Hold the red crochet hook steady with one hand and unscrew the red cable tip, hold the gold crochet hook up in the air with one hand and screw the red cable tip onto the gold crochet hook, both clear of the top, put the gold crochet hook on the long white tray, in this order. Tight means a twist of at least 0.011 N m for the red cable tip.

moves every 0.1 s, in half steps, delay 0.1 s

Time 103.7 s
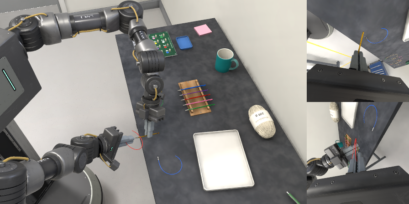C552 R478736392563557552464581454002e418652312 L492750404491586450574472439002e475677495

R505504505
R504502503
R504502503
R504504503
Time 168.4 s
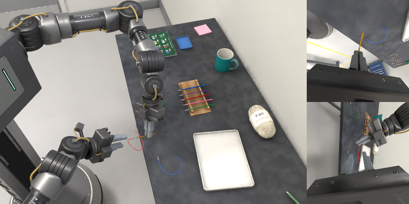C552 R471729387564557552529420553028e403704294 L492750404492586449575472440002e475677495

R500500500431436441500
R498500500431436441500
R498500500433438442500
R498500500433438442500
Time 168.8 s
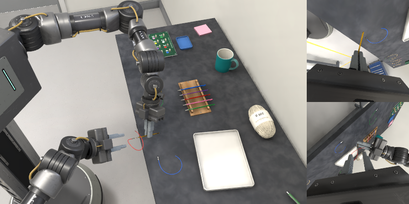C552 R470729387564557552469458585028e404697292 L492750404492586449575472440002e475677495

R500500500431438441500
R500500500431438441500
R500500500431438443500
R498500500433438444500
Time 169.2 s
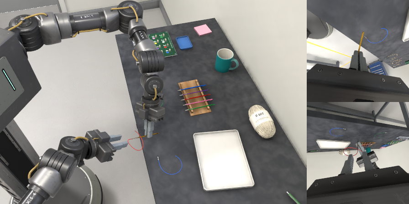C552 R470730387564557551431513571028e405691291 L492750404492586449575472440002e475677495

R500498500433436444500e509458495
R502502500435438444500
R511510508449454457500
R519518518465468469500
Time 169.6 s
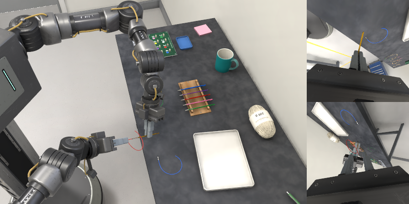C552 R471730387564557552426565518028e407684290 L491750404492586449575472440002e475678495

R526524523474476477500
R528528525477478480500
R525522521480482484500
R518516515486486487500
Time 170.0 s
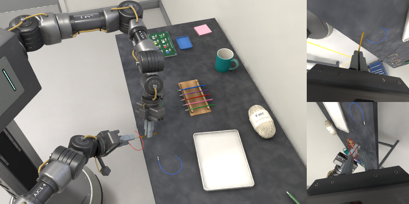C552 R477736393563557552438578490028e411684297 L492750404492586449575472440002e475678495

R513510508491492492500
R505506505495496495500
hold
hold
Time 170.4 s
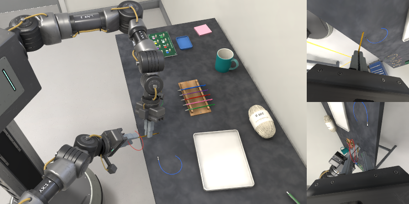C552 R479737394564557552442580484028e412684299 L492750404492586449575472440002e475678495

R500500500
R500500500500500500495
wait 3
R500500500500500500495
hold
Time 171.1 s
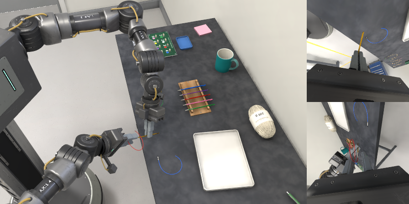C552 R479737394564557552442580483023e413684299 L492750404492586449575472440002e475678495

R498500500500500500495
hold
R500500500500500500496
hold
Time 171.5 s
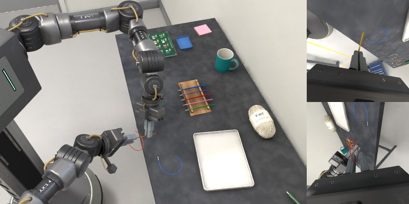C552 R479737394564557552442580483013e412684299 L492750404492586449575472440002e475678495

R500498500500500500497
hold
R498500500500500500497
hold
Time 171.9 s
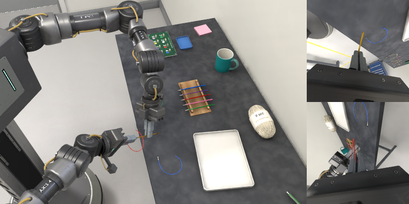C552 R479737394564557552442580483003e413684299 L492750404492586449575472440002e475678495

hold
R500500500500500500505
hold
hold
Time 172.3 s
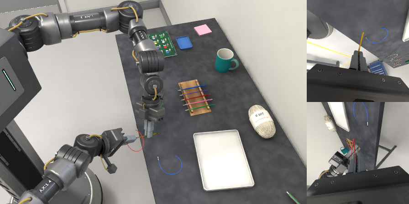C552 R479737394564557552442580483002e413684299 L492750404492586449575472440002e475678495

hold
hold
R498498500511508508500
R498498500521518518500
R498500500534532528500
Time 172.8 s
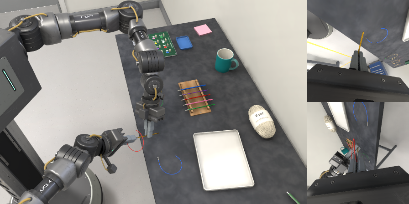C552 R479737394564557552438578490002e412686299 L491750404491586449575472440002e475678495

R500500500546542538500
R500500500557550548500
R500498500562556553500
R500500500565562556500
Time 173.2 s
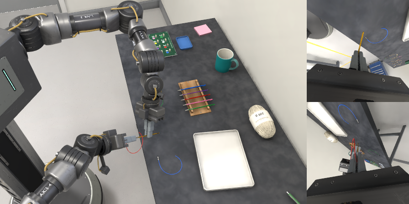C552 R479737394563557552423552536002e410694299 L492750404492586449575472440002e475678495

R500500500567562556500
R500500500567562556500
R500498500567562556500
R500498500567562556500
